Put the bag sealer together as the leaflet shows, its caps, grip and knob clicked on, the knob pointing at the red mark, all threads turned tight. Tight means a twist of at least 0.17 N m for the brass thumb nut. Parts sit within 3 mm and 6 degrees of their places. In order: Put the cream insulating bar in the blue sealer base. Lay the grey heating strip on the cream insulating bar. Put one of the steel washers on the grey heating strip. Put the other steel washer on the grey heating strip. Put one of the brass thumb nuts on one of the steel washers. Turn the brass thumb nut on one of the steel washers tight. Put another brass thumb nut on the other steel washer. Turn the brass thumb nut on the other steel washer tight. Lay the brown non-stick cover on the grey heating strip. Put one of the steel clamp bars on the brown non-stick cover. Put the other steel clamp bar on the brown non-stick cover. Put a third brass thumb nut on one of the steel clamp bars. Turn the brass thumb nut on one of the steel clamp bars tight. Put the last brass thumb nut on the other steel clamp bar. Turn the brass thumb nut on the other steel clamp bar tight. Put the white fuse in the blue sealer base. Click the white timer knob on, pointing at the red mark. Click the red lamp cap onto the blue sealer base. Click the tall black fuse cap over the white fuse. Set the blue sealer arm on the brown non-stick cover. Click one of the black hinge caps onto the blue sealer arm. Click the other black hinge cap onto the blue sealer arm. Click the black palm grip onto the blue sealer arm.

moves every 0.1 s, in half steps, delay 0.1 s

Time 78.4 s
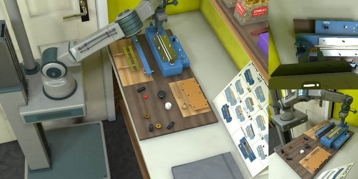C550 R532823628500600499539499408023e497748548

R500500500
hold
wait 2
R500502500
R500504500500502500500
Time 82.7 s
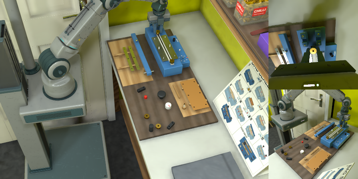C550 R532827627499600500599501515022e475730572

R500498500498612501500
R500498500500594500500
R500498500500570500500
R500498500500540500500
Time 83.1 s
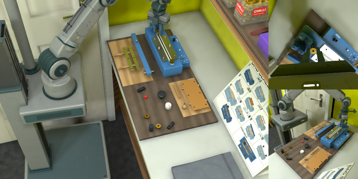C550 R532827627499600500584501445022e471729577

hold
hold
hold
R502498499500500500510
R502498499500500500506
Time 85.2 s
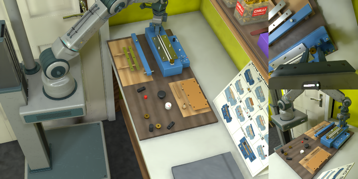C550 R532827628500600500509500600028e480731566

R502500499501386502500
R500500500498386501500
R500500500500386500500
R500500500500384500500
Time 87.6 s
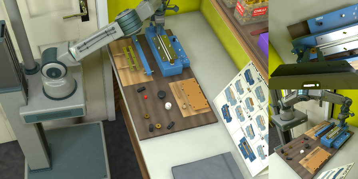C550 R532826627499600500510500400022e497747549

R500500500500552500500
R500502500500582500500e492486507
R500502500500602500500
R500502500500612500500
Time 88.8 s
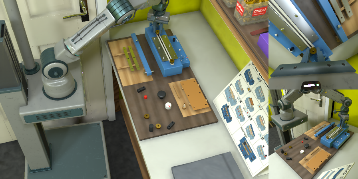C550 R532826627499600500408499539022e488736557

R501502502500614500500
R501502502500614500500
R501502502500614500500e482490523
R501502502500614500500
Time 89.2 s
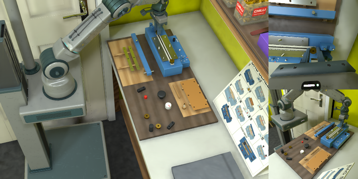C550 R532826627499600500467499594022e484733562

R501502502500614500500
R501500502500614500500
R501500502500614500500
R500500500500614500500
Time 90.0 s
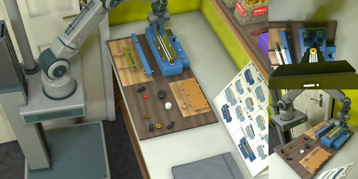C550 R532827628499600500597501525022e475730572

R500500500500614500500
R500500500500604500500
R500500500500584500500
R500500500500554500500
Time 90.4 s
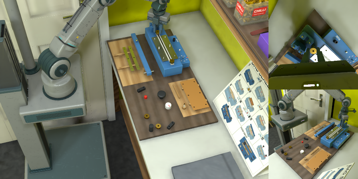C550 R532827627499600500587501450022e471729577

R500500500500524500500
hold
hold
R500500500500500500510
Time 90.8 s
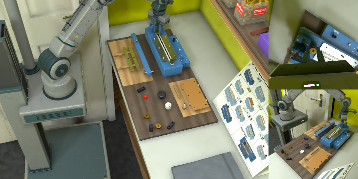C550 R532827627499600500577501436022e469729579

R500500500500500500506
hold
hold
R501500497500494500500
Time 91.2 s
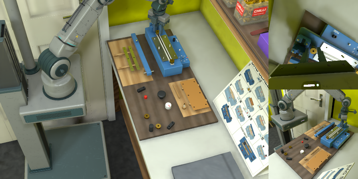C550 R532827628499600500577501436028e469730579

R499500498500466500500
R500500500500434500500
R500500500500406500500
R500500500500392500500
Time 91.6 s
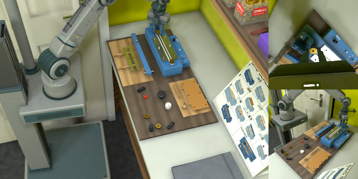C550 R532827628499600500593501464028e470729578

R500500500500386500500
R500498500500386500500
R500500500500386500500
R498500501500386500500
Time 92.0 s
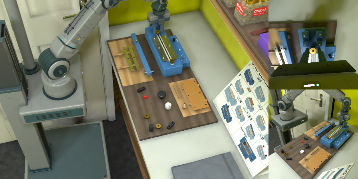C550 R532827628499600500590501543028e474730573

R498500501500386500500e524506471
R500500500500386500500
R499500498500386500500
R500500500498386501500
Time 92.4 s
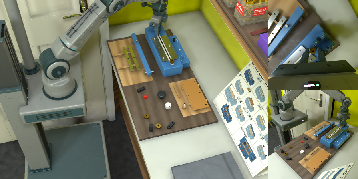C550 R532827627500600500529500596028e479731568

R500500500498386501500
R502502499500386500500
R499500498501386502500
R497500499501386502500e525516473
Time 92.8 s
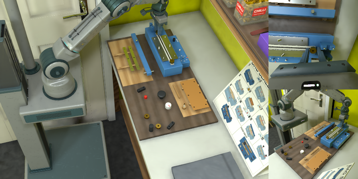C550 R532827628500600500450500586028e483733563

R500500500500386500500
R502500499500386500500
R500500500500386500500
R500500500500386500500
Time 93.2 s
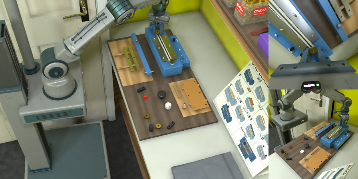C550 R532826628499600500402499522028e487736558

R499500498500386500500e522522476
R500498500500386500500
R500500500500386500500
R501500502500384500500
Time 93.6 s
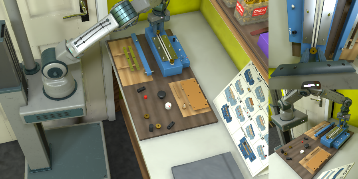C550 R532826627499600500418499443028e492740554

R499502498500384500500
R502500499500390500500e519524481
R500500500500408500500
R500500500500430500500
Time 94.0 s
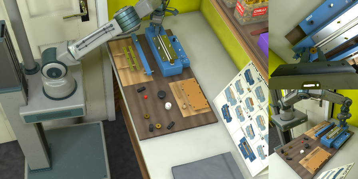C550 R533826627499600500484500401028e495744551

R498500501500460500500
hold
hold
hold
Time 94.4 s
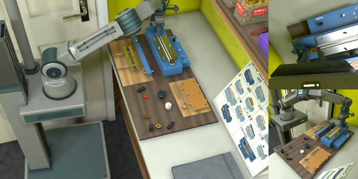C550 R532826627500600500509500400028e497746549

R499500498500500500472
hold
hold
hold
R500500500500518500500
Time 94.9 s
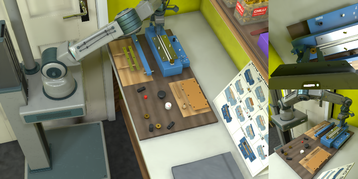C550 R532826627500600500509500400022e497746549

R500500500500552500500
R500500500502582499500
R500500500502602499500e489482510
R500500500500610500500
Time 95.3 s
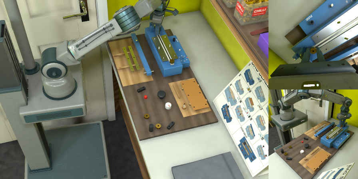C550 R532826627500600500468500405022e495744551

R500500500500614500500
R500500500500614500500
R501500502500614500500
R501500502500614500500
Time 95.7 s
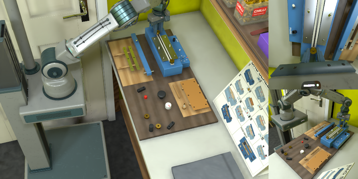C550 R532827627499600500409499459022e492740554

R501500502500616500500e483486518
R501500502500616500500
R501500502500614500500
R501500502500614500500
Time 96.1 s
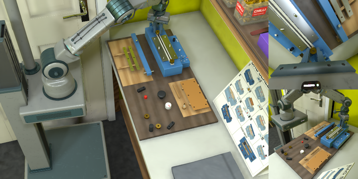C550 R532827627499600500408499540022e488736558

R501500502500614500500
R501500502500614500500
R501500502500614500500e482488521
R501500502500614500500
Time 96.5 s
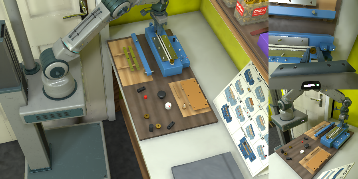C550 R532827627499600500467500594022e483733563

R501500502500614500500
R501500502500614500500
R501500502500614500500
R501500502500614500500
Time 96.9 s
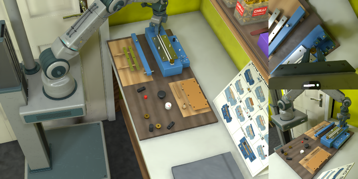C550 R532827627499600500547500588022e479731568

R500500500500616500500e482496521
R500500500500616500500
R502500499498614501500
R502498499498614501500
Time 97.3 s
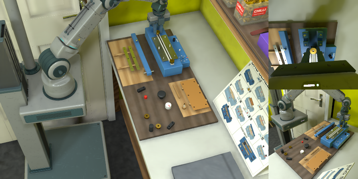C550 R532827627499600500597501525022e475730573

R502498499500614500500
R500498500500604500500
R500498500499584498500
R500498500499554498500
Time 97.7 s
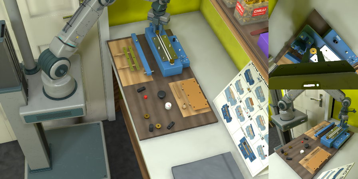C550 R532827627499600500587501450022e470730578

R500498500500524500500
R500498500500506500500
hold
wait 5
R500496500500500500510
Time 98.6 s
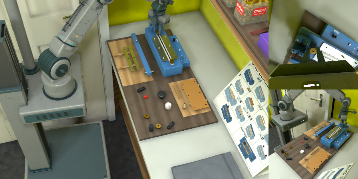C550 R532827627499600500577501436022e469730580

R500496500500500500506
hold
hold
R500502500500482500500
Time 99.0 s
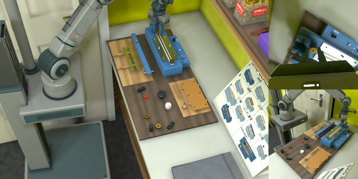C550 R532827628499600500577501436028e469730580

R499500498500448500500e513498483
R499500498500418500500
R501500497500398500500
R500500500500390500500
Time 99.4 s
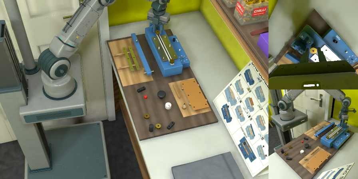C550 R532827627499600500593501465028e471729577

R501500502500386500500
R500500500500386500500
R500500500500386500500
R500500500500386500500e524504471
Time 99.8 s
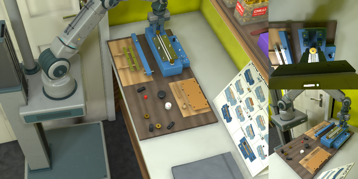C550 R532827628499600500590501543028e475730573

R500500500500386500500
R499500498500386500500
R497500499500386500500
R500500500500386500500
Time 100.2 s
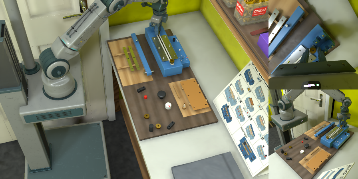C550 R532827628500600500529500596028e479731567

R500500500500386500500
R500500500500386500500e525516475
R500500500498386501500
R501500497498386501500
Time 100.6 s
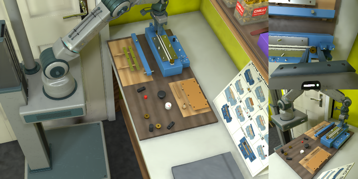C550 R532826628500600500450499586028e484733562

R500500500500386500500
R499500498500386500500
R500500500500386500500e524520475
R500500500500386500500
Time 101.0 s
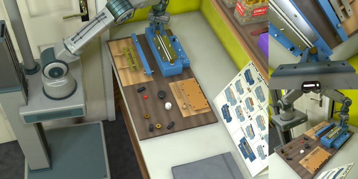C550 R532826627499600500402499522028e488736558

R502500499500386500500
R500500500500384500500
R500500500500384500500
R500500500500386500500
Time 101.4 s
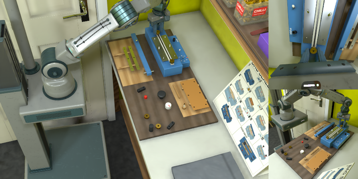C550 R532826627499600500418499443028e492740553

R500500500500386500500e519526481
R500500500500398500500
R501500497500416500500
R500500500500444500500
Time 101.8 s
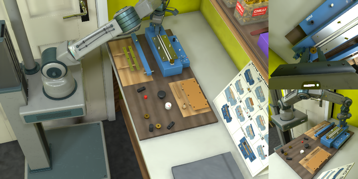C550 R532826627499600500476500403028e496745550

R500500500500474500500
hold
hold
hold
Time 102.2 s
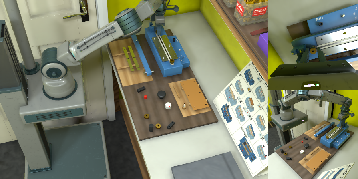C550 R533826627499600500510500400028e497746549

hold
hold
R498500501
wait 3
R500500500500500500472
hold
hold
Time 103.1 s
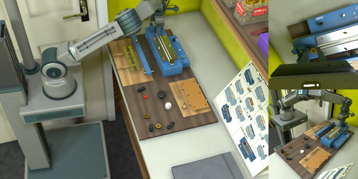C550 R532826627499600500509500400022e497746549

hold
R500500500500518500500
R500502500500552500500
R500502500500584500500e490486508
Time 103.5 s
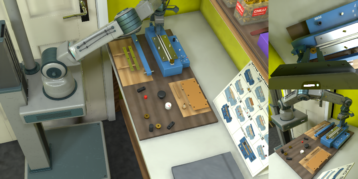C550 R532826627499600500500500400022e496746549

R500502500500602500500
R500502500500610500500
R500502500500614500500
R500502500500614500500e484482516
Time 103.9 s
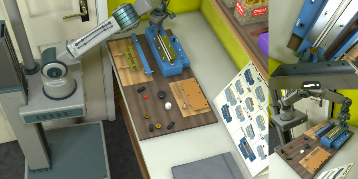C550 R532826627499600500433499426022e494742552

R501502502500614500500
R501502502500614500500
R501502502500614500500
R501502502500616500500
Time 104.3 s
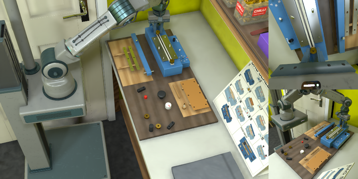C550 R532827627499600500400499499022e490738556

R501502502500616500500e482486521
R501502502500614500500
R501502502500614500500
R501502502500614500500
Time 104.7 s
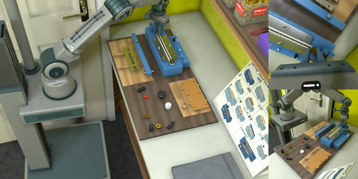C550 R532827627499600500432499573022e485734560

R501502502500614500500
R501502502500614500500
R501502502500614500500e484492522
R501502502500614500500
